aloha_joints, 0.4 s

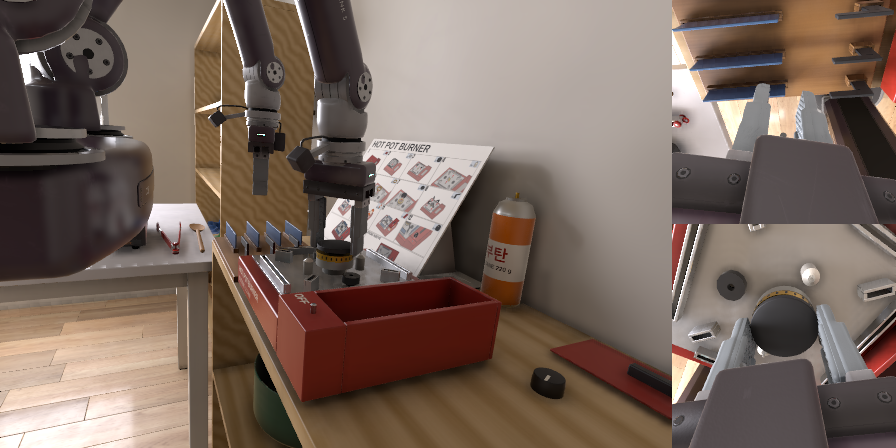R joints -32 20 42 84 2 29 -10, 405 27 107, 5 5 -100, 65 -76 0, 56. L joints 20 18 17 121 0 24 -36, 351 297 149, -1 0 -100, -27 -96 1, 26. Torso joints 723. Base. Camera 158 -492 262, 41 88 -22, 91 -41 7
[0.356, 0.320, 0.288, 2.119, 0.004, 0.419, -0.628, 0.28, -0.552, 0.357, 0.731, 1.472, 0.027, 0.511, -0.173, 0.60, 0.723, 0.000, 0.000, 0.000]

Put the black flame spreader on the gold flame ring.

[0.356, 0.321, 0.288, 2.118, 0.004, 0.420, -0.628, 0.28, -0.553, 0.367, 0.736, 1.468, 0.028, 0.500, -0.174, 0.49, 0.723, 0.000, 0.000, 0.000]
